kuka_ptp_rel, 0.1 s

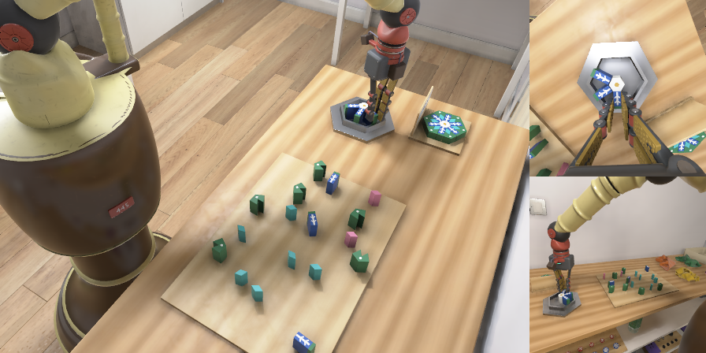R joints -57 48 22 61 -1 50 73, 433 619 56, 0 -1 -100, 27 96 -1, 13. Torso joints 251. Camera 855 -209 773, -47 48 -74, 71 70 1

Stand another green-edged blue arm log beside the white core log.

GRIP(23.6)
